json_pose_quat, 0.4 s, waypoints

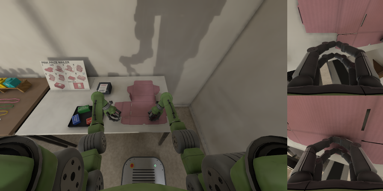R 460 -68 16, -18 38 -91, -3 -92 -38, 0, tips 17 -9 147, 18 0 143, -18 6 145, -18 -3 146. L 448 216 40, -18 -38 -91, 11 -92 37, 0, tips 18 9 144, 18 -5 144, -18 -9 144, -18 5 144. Base. Head 0 52. Camera 103 1 791, 62 0 -79, 0 -100 0
{"right": {"position": [0.460, -0.068, 0.016], "rotation": [0.196, -0.976, -0.001, 0.094], "gripper": 0.000, "thumb": [0.017, -0.009, 0.147], "index": [0.018, 0.000, 0.143], "middle": [-0.018, 0.006, 0.145], "ring": [-0.018, -0.003, 0.146]}, "left": {"position": [0.448, 0.216, 0.040], "rotation": [0.193, 0.976, 0.035, -0.098], "gripper": 0.000, "thumb": [0.018, 0.009, 0.144], "index": [0.018, -0.005, 0.144], "middle": [-0.018, -0.009, 0.144], "ring": [-0.018, 0.005, 0.144]}, "base": [0.000, 0.000, 0.000], "head": [0.000, 0.908]}

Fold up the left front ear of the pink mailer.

{"right": {"position": [0.456, -0.068, 0.005], "rotation": [0.189, -0.976, 0.003, 0.106], "thumb": [0.018, 0.019, 0.132], "index": [0.018, -0.027, 0.126], "middle": [-0.018, -0.023, 0.126], "ring": [-0.018, 0.028, 0.124]}, "left": {"position": [0.449, 0.201, 0.015], "rotation": [0.192, 0.976, 0.025, -0.103], "thumb": [0.018, -0.006, 0.137], "index": [0.018, 0.015, 0.131], "middle": [-0.018, 0.013, 0.132], "ring": [-0.018, -0.015, 0.131]}}
